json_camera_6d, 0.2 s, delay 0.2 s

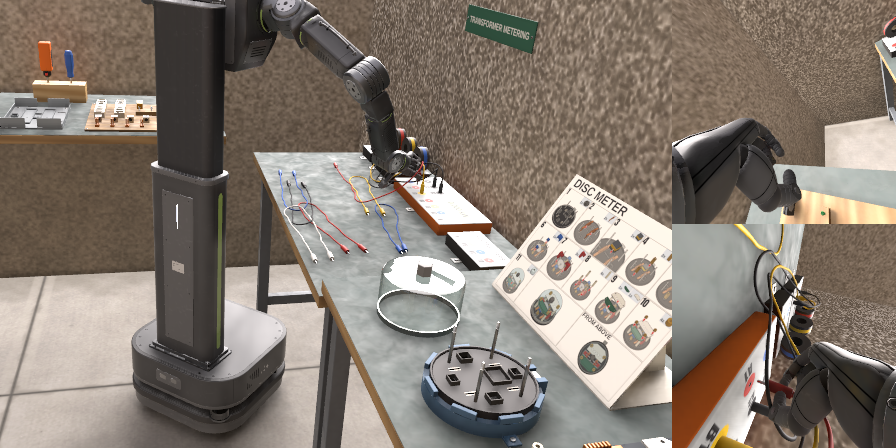R 267 -152 2036, 80 44 41, -16 -49 85, 3, tips 15 26 91, 16 45 92, 5 38 52, -8 36 47, -18 35 43. L -482 -659 2329, -8 91 40, -60 28 -75, 11, tips 15 -23 91, 14 -56 92, 5 -37 63, -9 -34 56, -18 -33 50. Base. Camera 731, 8 -91 -40
{"right": {"position": [0.267, -0.152, 2.036], "rotation": [-0.580, 0.748, 0.324, -0.160, -0.494, 0.855], "gripper": 0.003, "thumb": [0.015, 0.026, 0.091], "index": [0.016, 0.045, 0.092], "middle": [0.005, 0.038, 0.052], "ring": [-0.008, 0.036, 0.047], "little": [-0.018, 0.035, 0.043]}, "left": {"position": [-0.482, -0.659, 2.329], "rotation": [0.795, 0.306, -0.524, -0.601, 0.278, -0.749], "gripper": 0.011, "thumb": [0.015, -0.023, 0.091], "index": [0.014, -0.056, 0.092], "middle": [0.005, -0.037, 0.063], "ring": [-0.009, -0.034, 0.056], "little": [-0.018, -0.033, 0.050]}, "base": [0.000, 0.000, 0.000]}

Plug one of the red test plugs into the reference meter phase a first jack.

{"right": {"position": [0.259, -0.144, 2.019], "rotation": [-0.582, 0.747, 0.323, -0.159, -0.494, 0.855], "gripper": 0.000, "thumb": [0.016, 0.035, 0.087], "index": [0.018, 0.036, 0.087], "middle": [0.005, 0.038, 0.053], "ring": [-0.009, 0.036, 0.046], "little": [-0.018, 0.035, 0.043]}, "left": {"position": [-0.482, -0.658, 2.329], "rotation": [0.795, 0.305, -0.525, -0.601, 0.278, -0.749], "gripper": 0.011, "thumb": [0.015, -0.023, 0.091], "index": [0.014, -0.056, 0.091], "middle": [0.005, -0.036, 0.062], "ring": [-0.009, -0.034, 0.055], "little": [-0.018, -0.033, 0.050]}, "base": [0.000, 0.000, 0.001]}
